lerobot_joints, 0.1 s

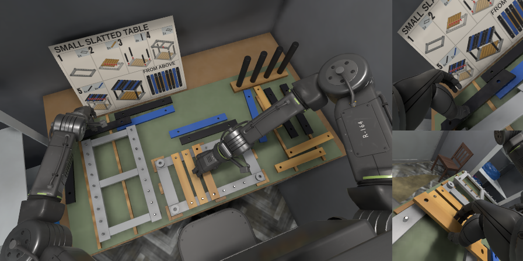R joints 95 23 -136 114 59 -12 16, 356 -3 63, 0 0 -100, -3 100 0, 25, tips 13 23 104, 20 60 105, 5 60 105, -9 36 47, -18 35 43. L joints 59 45 -68 69 53 -48 29, 655 319 98, 0 0 -100, -100 0 0, 38, tips 13 -14 104, 20 -65 105, 6 -64 105, -9 -34 55, -19 -34 49. Torso joints 818. Base. Camera 211 103 847, 35 -15 -92, -35 -94 2
{"right_j1.pos": 94.6, "right_j2.pos": 23.4, "right_j3.pos": -136.2, "right_j4.pos": 114.3, "right_j5.pos": 59.3, "right_j6.pos": -11.7, "right_j7.pos": 16.3, "right_grip.pos": 31, "right_thumb_x.pos": 12.8, "right_thumb_y.pos": 22.8, "right_thumb_z.pos": 104.2, "right_index_x.pos": 19.6, "right_index_y.pos": 60.3, "right_index_z.pos": 105.0, "right_middle_x.pos": 5.0, "right_middle_y.pos": 60.1, "right_middle_z.pos": 104.6, "right_ring_x.pos": -8.9, "right_ring_y.pos": 35.9, "right_ring_z.pos": 47.2, "right_little_x.pos": -18.3, "right_little_y.pos": 34.6, "right_little_z.pos": 43.0, "left_j1.pos": 59.2, "left_j2.pos": 45.4, "left_j3.pos": -68.0, "left_j4.pos": 69.5, "left_j5.pos": 53.3, "left_j6.pos": -47.8, "left_j7.pos": 28.7, "left_grip.pos": 47, "left_thumb_x.pos": 13.1, "left_thumb_y.pos": -13.7, "left_thumb_z.pos": 104.5, "left_index_x.pos": 20.5, "left_index_y.pos": -64.6, "left_index_z.pos": 105.3, "left_middle_x.pos": 5.5, "left_middle_y.pos": -64.3, "left_middle_z.pos": 104.9, "left_ring_x.pos": -8.5, "left_ring_y.pos": -34.2, "left_ring_z.pos": 55.3, "left_little_x.pos": -18.5, "left_little_y.pos": -33.5, "left_little_z.pos": 49.2, "t1.pos": 818.1, "forward.pos": 0.0, "left.pos": 0.0, "turn_left.pos": 0.0}

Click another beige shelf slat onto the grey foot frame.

{"right_j1.pos": 93.6, "right_j2.pos": 23.6, "right_j3.pos": -135.5, "right_j4.pos": 113.8, "right_j5.pos": 59.0, "right_j6.pos": -12.3, "right_j7.pos": 16.9, "right_grip.pos": 12, "right_thumb_x.pos": 14.0, "right_thumb_y.pos": 42.0, "right_thumb_z.pos": 97.6, "right_index_x.pos": 18.5, "right_index_y.pos": 48.9, "right_index_z.pos": 102.2, "right_middle_x.pos": 4.7, "right_middle_y.pos": 50.6, "right_middle_z.pos": 101.6, "right_ring_x.pos": -9.0, "right_ring_y.pos": 36.2, "right_ring_z.pos": 47.1, "right_little_x.pos": -17.7, "right_little_y.pos": 33.9, "right_little_z.pos": 43.7, "left_j1.pos": 59.2, "left_j2.pos": 45.4, "left_j3.pos": -68.0, "left_j4.pos": 69.5, "left_j5.pos": 53.3, "left_j6.pos": -47.8, "left_j7.pos": 28.7, "left_grip.pos": 47, "left_thumb_x.pos": 13.2, "left_thumb_y.pos": -13.6, "left_thumb_z.pos": 104.5, "left_index_x.pos": 20.5, "left_index_y.pos": -64.7, "left_index_z.pos": 105.3, "left_middle_x.pos": 5.5, "left_middle_y.pos": -64.4, "left_middle_z.pos": 104.9, "left_ring_x.pos": -8.3, "left_ring_y.pos": -34.4, "left_ring_z.pos": 55.3, "left_little_x.pos": -18.4, "left_little_y.pos": -33.5, "left_little_z.pos": 49.0, "t1.pos": 818.1, "forward.pos": -0.1, "left.pos": -0.2, "turn_left.pos": 0.0}
